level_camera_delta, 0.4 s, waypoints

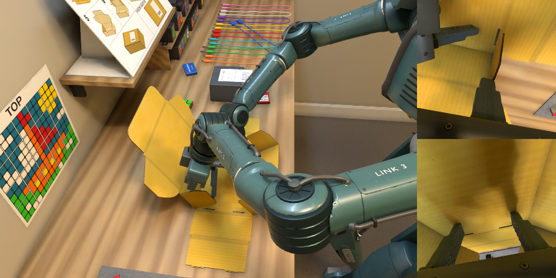R 7 755 574, -10 82 -57, 98 0 -17, 70. L -84 679 546, -30 95 5, -17 0 -98, 0. Base. Camera 1553, -4 69 72, 100 6 0

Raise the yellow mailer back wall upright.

R502509502501500500510 L540516494501500507501 B500500500
